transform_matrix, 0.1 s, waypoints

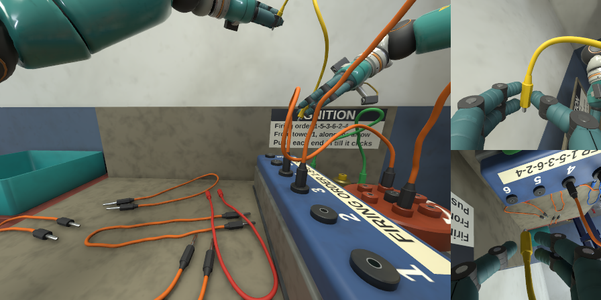R 582 -240 1086, 13 78 -61, -94 29 16, 20, tips 0 -19 146, 12 18 147, -12 18 147. L 637 -165 1305, 42 -90 3, -73 -36 -59, 8, tips 0 13 145, 12 -12 147, -12 -13 146. Base. Head -4 13. Camera 201 -7 1072, 97 -7 -23, -7 -100 0
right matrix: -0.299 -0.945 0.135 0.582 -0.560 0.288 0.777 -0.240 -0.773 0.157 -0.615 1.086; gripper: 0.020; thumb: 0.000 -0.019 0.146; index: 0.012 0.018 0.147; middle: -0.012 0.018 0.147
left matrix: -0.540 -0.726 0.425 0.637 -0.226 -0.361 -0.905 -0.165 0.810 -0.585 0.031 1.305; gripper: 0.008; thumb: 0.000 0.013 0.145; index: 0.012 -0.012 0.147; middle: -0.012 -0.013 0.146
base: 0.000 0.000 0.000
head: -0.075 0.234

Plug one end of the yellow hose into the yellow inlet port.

right matrix: -0.299 -0.945 0.135 0.581 -0.560 0.288 0.777 -0.244 -0.773 0.157 -0.615 1.088; gripper: 0.021; thumb: 0.000 -0.020 0.146; index: 0.012 0.019 0.147
left matrix: -0.540 -0.727 0.425 0.637 -0.226 -0.361 -0.905 -0.165 0.811 -0.584 0.031 1.305; gripper: 0.000; thumb: 0.000 0.003 0.141; index: 0.012 -0.004 0.145; middle: -0.012 -0.002 0.141
